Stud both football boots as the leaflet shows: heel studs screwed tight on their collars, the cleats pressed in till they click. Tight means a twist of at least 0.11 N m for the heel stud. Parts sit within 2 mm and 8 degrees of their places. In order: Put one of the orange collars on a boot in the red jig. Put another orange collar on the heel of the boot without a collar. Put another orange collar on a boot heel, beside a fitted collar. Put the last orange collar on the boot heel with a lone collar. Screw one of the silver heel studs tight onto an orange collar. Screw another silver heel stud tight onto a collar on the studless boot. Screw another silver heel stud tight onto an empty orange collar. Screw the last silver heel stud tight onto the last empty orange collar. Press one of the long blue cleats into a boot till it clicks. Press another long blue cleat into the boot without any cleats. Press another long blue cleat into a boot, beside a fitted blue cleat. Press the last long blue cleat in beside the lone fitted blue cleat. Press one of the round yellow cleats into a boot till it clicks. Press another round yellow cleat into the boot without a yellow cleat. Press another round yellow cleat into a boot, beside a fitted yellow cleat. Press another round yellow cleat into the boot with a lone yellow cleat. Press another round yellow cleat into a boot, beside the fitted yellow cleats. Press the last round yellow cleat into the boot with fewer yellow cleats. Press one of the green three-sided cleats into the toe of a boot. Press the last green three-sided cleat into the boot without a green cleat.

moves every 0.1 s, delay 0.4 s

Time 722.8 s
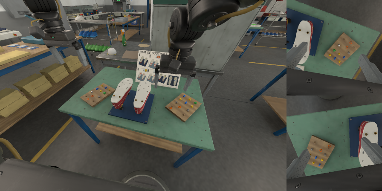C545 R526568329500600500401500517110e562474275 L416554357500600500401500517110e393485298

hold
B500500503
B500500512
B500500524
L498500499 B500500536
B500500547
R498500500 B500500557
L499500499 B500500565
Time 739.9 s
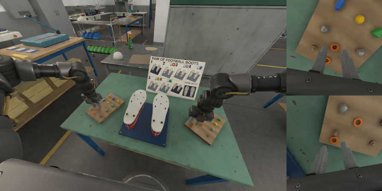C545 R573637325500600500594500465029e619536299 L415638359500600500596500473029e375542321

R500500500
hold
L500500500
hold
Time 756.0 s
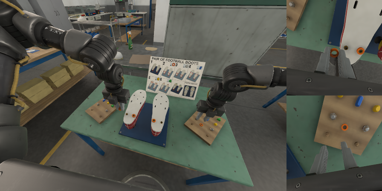C545 R585629327499600500596501471029e626531291 L470603328500600500596500473018e413510329

R502509500 Le502497499
R501505500
hold
hold
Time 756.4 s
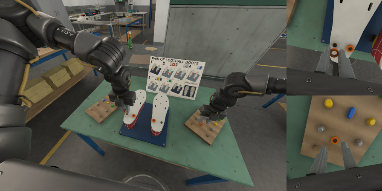C545 R591637328500600499596500473029e628536291 L474604326500600500596500473018e418511330

hold
hold
R500505500 L500506501
R500510500 L500511502
R500513500 L500515503
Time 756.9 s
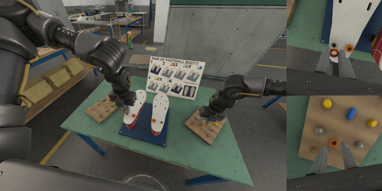C545 R591638328500600500596500473029e628537291 L474604326500600500596500473018e418510330

R500512500 L500514502
R500510499 L500512501
R500508499e502510500 L500509500
R500505500e503510499 L500506500
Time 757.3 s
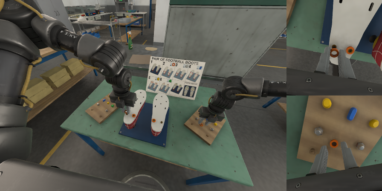C545 R591641328500600500596500473029e628539292 L474607327500600500596500473018e419513331

R500504500e503510499 L500504500
hold
hold
hold
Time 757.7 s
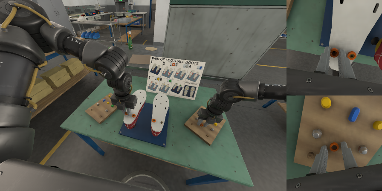C545 R591645328500600500596500473029e628543292 L474611327500600500596500473018e419515333

hold
hold
L500500499
L500498499
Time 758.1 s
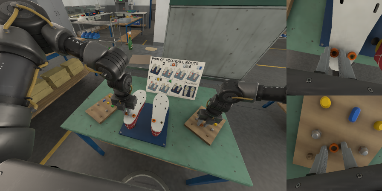C545 R591646328500600500596500473029e629545292 L474612327500600500596500473018e419516333

hold
L500500499
L500502500
L500504500
hold
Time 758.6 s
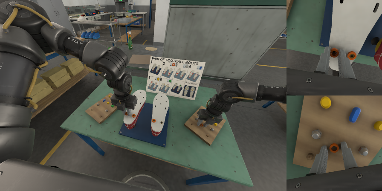C545 R591645328500600500596500473029e629544292 L474611327500600500596500473018e419515333

hold
hold
R500500500501500500471 L500500500500500500510
hold
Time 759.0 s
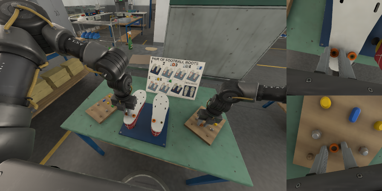C545 R591645328500600500596500473029e629544292 L475612327500600500596500473018e420516333

hold
hold
hold
hold
hold
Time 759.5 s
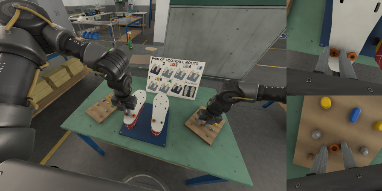C545 R591645328500600501596500473029e629544292 L475612327500600500596500473028e420516333

hold
R500499500 L500499499
R500494500 L500494499
R499486500 L499487500
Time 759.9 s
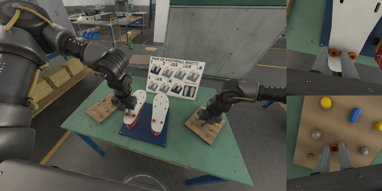C545 R591645328500600501596500473018e629544292 L475612327500600500596500473028e420516333

R498476499 L497478502500501500500
R496467498 L493474504500502500497
R488459497 L480480512500504500500
R478455496499500500500 L468491520500505500500e466497489
R468456494 L459504526500507500500e462506492
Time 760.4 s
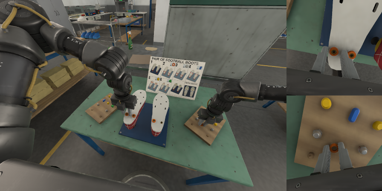C545 R591642328500600501596500473018e629542291 L474609327500600500596500473028e418513331

R462460493 L458513528500508500500e464512494
R458465491 L460520526500509500500
R456468490e473473512 L462523525500510500500
R455472489 L464525524501510500500
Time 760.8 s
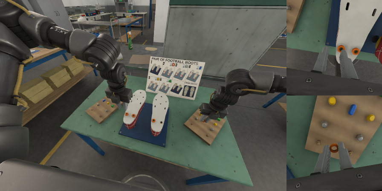C545 R585626327500600501596500473018e627531291 L466603332500600500595500468025e406511328

R452475490 L464527523501510500500
R450479489 L465530522501509500500
R449482489 L468532521500509501500
R448487488 L471534519500508501500
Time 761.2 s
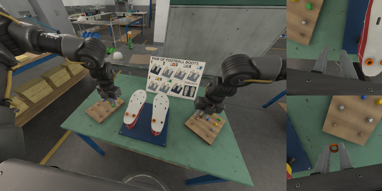C545 R569613323500600500596500473018e617521295 L451610342501600499590499456025e395519326

R447490489e456486516 L475534516501506500500
R448494489 L481533512501504500500e490527502
R451497490 L487529508e494525503
R457501490 L492523505
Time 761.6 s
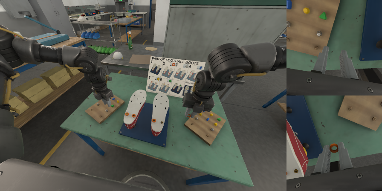C545 R550605319501600500596500473018e603515301 L438622351500600499584499445025e388528326

R465503492 L497516503
R474504494 L499510501
R482503496 L500505500
R489502497 L500502500
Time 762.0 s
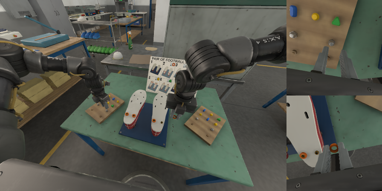C545 R531603315501600500596499473018e586512307 L431634355500600500581500441025e385537327

R494501499
R498501500
hold
hold
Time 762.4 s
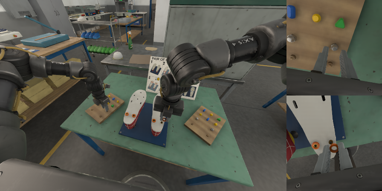C545 R521604313500600500596500473018e578513309 L430638356500600500581500441025e385539328

R500500499
hold
R500503500 L500502500
R501508502 L501507500
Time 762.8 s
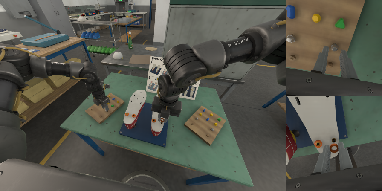C545 R520605313500600500596500473018e577513310 L430638356500600500581500441025e385539328

R501513503 L501512500
R501514503 L500514500
R500513502 L500512500
R500510500 L500509500
R500507499 L501506500
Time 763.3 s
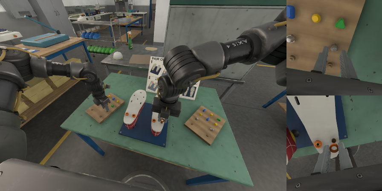C545 R520606313500600500596500473018e577515311 L431640356500600500581500441025e386541328

R501505499 L500505499
R501504500
hold
hold
